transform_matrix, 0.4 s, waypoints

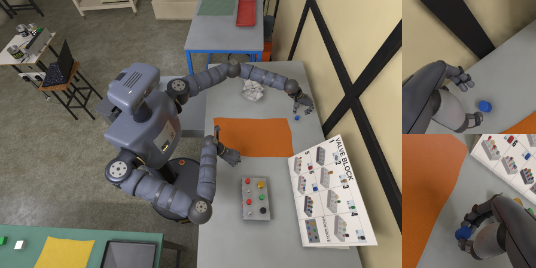R 398 120 896, 0 0 -100, 97 25 0, 14, tips 14 31 125, 24 62 126, 7 58 125, -10 40 59, -21 40 53. L 652 544 927, 0 0 -100, -92 -38 0, 45, tips 15 -17 125, 24 -77 126, 6 -77 125, -10 -40 66, -21 -39 60. Base. Camera 535 -314 1919, -30 43 -85, 89 44 -10
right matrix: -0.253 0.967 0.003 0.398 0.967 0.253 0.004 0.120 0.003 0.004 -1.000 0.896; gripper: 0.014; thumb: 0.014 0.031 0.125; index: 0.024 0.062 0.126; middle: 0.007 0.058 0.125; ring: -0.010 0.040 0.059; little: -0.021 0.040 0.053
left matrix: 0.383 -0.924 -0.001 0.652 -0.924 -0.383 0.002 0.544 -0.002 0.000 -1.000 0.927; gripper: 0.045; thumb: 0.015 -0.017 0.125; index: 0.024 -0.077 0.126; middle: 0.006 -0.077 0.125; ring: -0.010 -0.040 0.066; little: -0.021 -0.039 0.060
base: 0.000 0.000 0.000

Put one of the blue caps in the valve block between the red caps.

right matrix: -0.231 0.973 0.003 0.434 0.973 0.231 -0.001 0.086 -0.001 0.002 -1.000 0.962; gripper: 0.000; thumb: 0.015 0.040 0.123; index: 0.023 0.058 0.124; middle: 0.006 0.055 0.124; ring: -0.010 0.041 0.057; little: -0.021 0.041 0.051
left matrix: 0.383 -0.924 0.000 0.652 -0.924 -0.383 0.002 0.544 -0.002 0.000 -1.000 0.927; index: 0.024 -0.077 0.125
